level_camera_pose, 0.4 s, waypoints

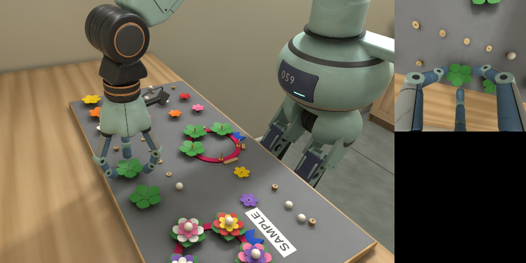R -112 388 450, 0 100 -1, 29 -1 -96, 54, tips 0 -34 147, 31 17 147, -31 18 146. Base. Camera 437, 3 56 83, 100 -5 0
R472597363500600499529499404054t500500500i500500500m500500500 B500500500

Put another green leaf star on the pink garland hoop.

R472597363500600499529499404040t500508500i494497500m506497500
